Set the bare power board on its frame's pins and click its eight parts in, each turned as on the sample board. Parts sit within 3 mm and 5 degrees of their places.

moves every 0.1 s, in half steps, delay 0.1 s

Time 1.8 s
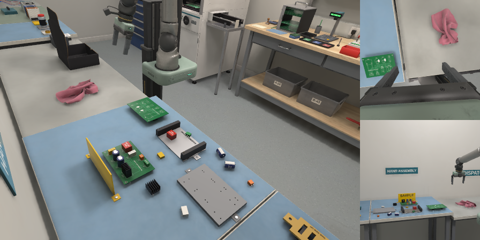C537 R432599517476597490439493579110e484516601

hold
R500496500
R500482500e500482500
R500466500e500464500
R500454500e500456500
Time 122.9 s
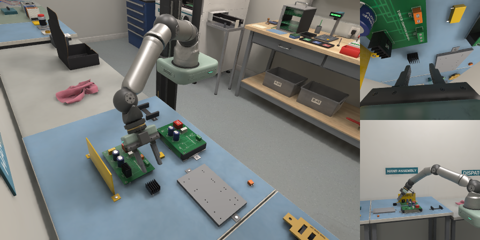C537 R489644374542579455580492559046e489560479

R493528484484498499500
hold
hold
R502502500
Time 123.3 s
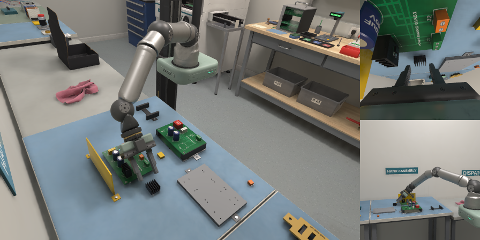C537 R487650370544571444579500562046e483567479

R502504498
R506512494
R509520489500498500500
R511522489
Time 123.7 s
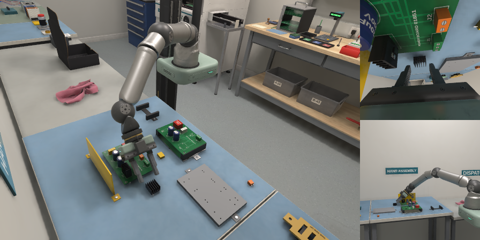C537 R488652369544571444579500562046e484568479

R509516489
R506512494
R502508496
hold
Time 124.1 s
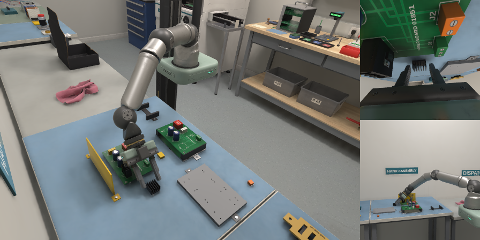C537 R489655367544571445578500562046e485573477

hold
R500500500500500500460
R500500500500500500460
R500500500500500500460
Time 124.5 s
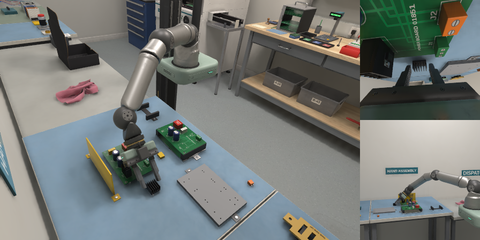C537 R489655367544571445578500562033e485573477

R500500500500500500490
R500500500500500500490
R500500500500500500490
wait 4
R500476500
R506454502
R542454508500498500500
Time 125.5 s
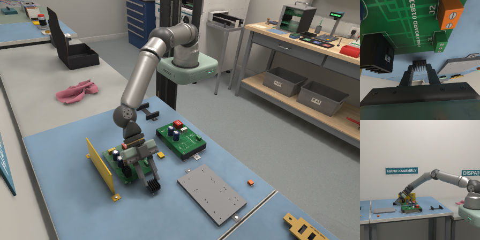C537 R489652367544571445578500562033e485572477

R583472512
R605486512
R605496514500498500500e548458503
R603506514
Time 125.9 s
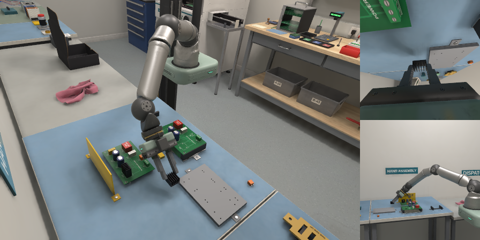C537 R507646369545570445578500563033e491560479

R595512513500498500500
R571516510500498500500
R542522508
R520522503
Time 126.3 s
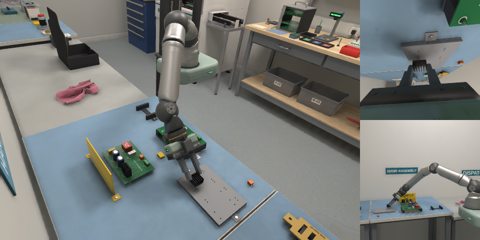C537 R525649372545571446577500564033e499556478

R504516502
R498506500
hold
hold
R500500500
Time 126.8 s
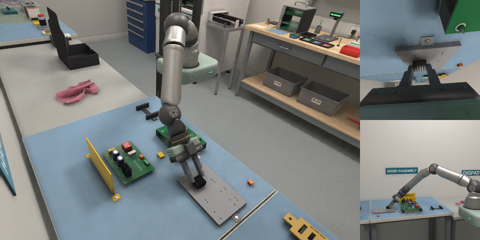C537 R527652372545571446577500564033e500558478

R500500500500500500510
R500500500500500500506
hold
hold
hold
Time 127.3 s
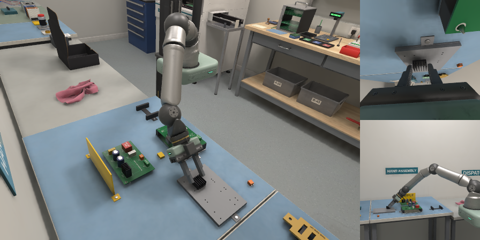C537 R527652372545571446577500564039e500558478

R496490504
R494480508
R493472510
R492474508
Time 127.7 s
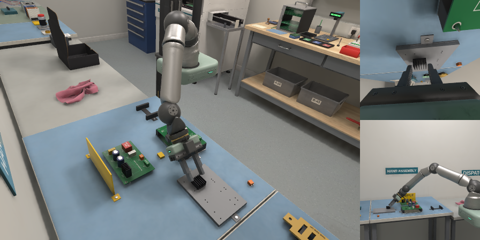C537 R526650373545570445577500564039e499556479

R494484504
R498496502
hold
hold
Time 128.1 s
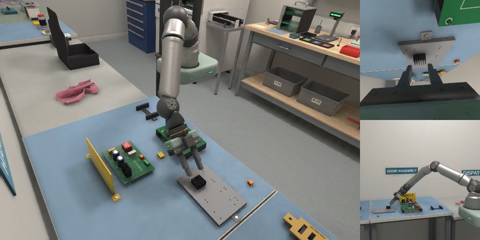C537 R525646374545571446577500564039e499553480

R494482508
R491468513498500498507
R492482508489500491500
R496510502483500485500
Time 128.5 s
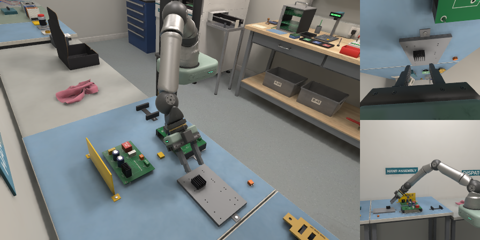C537 R524642376546569444577500564046e497549482

R496528498483500485500
R500532498487500491500e452542499
R502522498494500494500
hold
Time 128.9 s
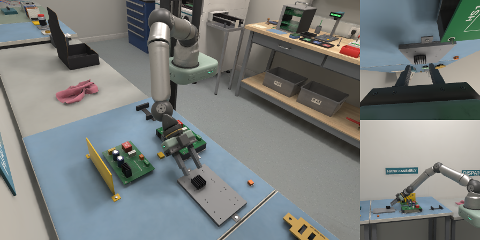C537 R523648376552558438577500564046e484556483

hold
hold
hold
R504514496
R509528489
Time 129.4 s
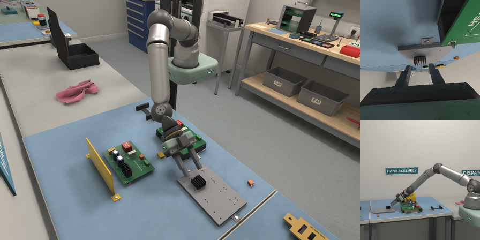C537 R523648376553557437577500564046e483557482

R511532487500502502500
R509524489
R508516494
R504510496
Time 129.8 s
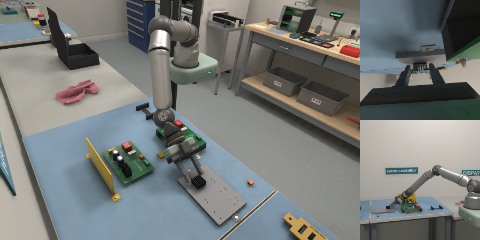C537 R526654373552558437577500564046e485563480

hold
hold
R498500500500500500460
R500500500500500500460
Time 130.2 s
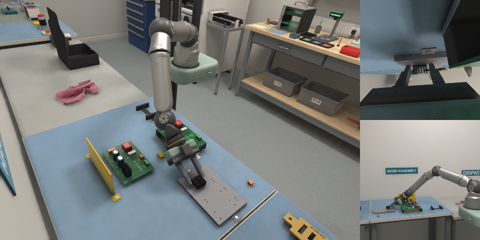C537 R526655373552558437577500564046e485564480

R500500500500500500467
hold
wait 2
R500472500
R500446502504500498500
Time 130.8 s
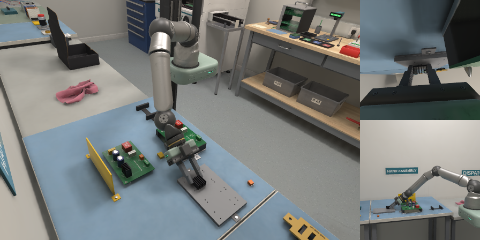C537 R526655373552558437577500564033e485564480

R497440514519506489500
R493452526537512480500
R490462535551516477500
R490470539559520477500
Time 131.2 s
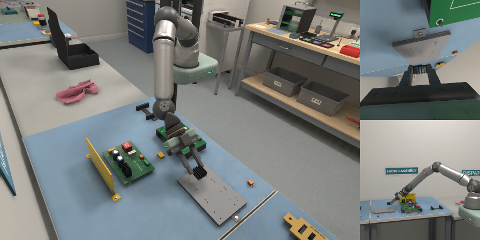C537 R525645375553561441579489560033e491553482

R488478543565524478500
R487482547571528482500
R487484551577532486500
R487486553582536490500
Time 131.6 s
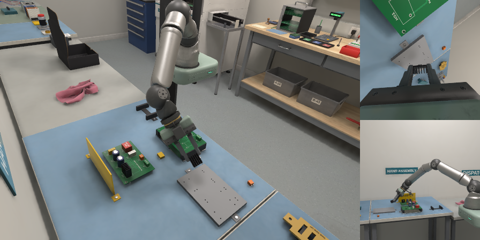C537 R522638385556576467583451527033e501548482

R485490555584540495500
R483492557584542501500
R485494557583542510500
R485498557583544517500
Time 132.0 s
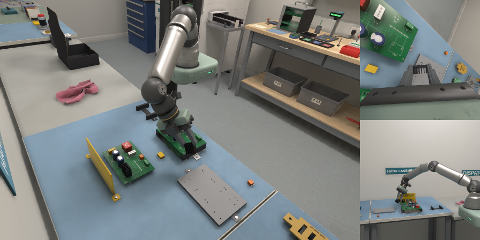C537 R518635397554584500580449468033e506553479

R485508557579544524500
R485516551570538526500
R492528531543524516500
R499536510
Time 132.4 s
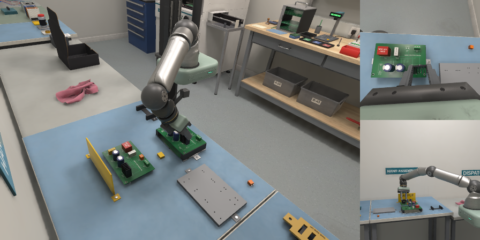C537 R515636409544583534567494426033e508565475

R500524502
R500508500500500500500
hold
hold
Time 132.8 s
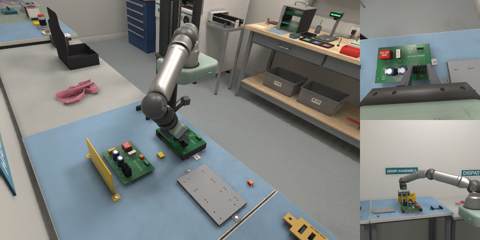C537 R515641410544582538564501423033e508569474

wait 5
R502502500
R502506500
R500508500
R500508500
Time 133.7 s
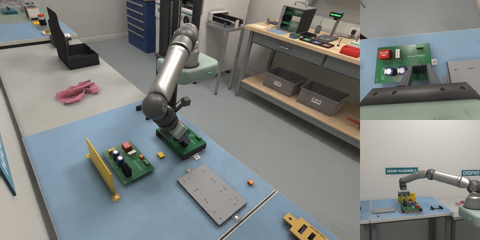C537 R515641410544582538564501423033e508570474

R500508500
R500506500
hold
hold
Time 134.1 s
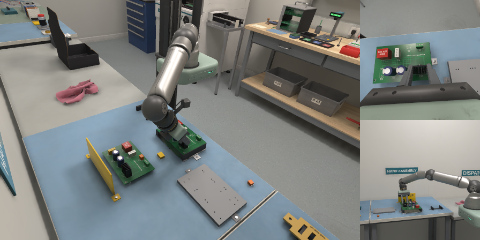C537 R515643410544582538564501423033e508571473

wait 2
R502508502
R504516502
R504522504
R506528504
R506530504
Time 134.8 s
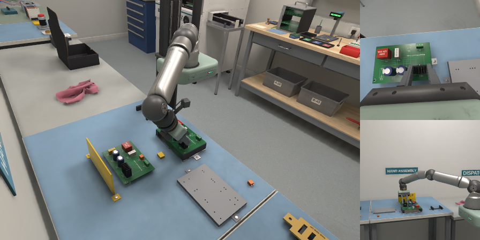C537 R515643410544582537564500423033e508571473

R508532506
R506532506
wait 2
R504516502500500502500
R502504500500500502510
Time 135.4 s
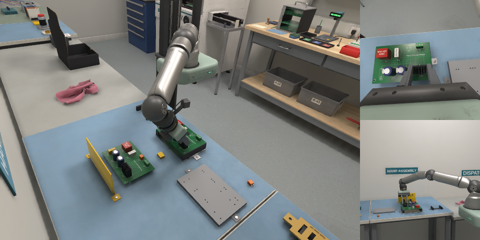C537 R515643410544582537564500423033e508571473

R500500500500500500506
hold
hold
R500498498
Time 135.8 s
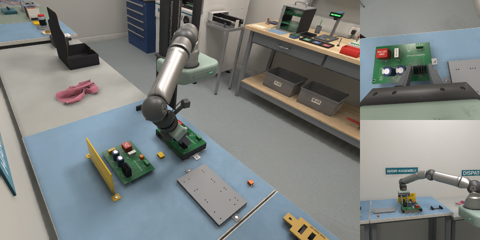C537 R515643410544581537564500423039e508571473

R498490496
R494480496
R492472494
R492472492
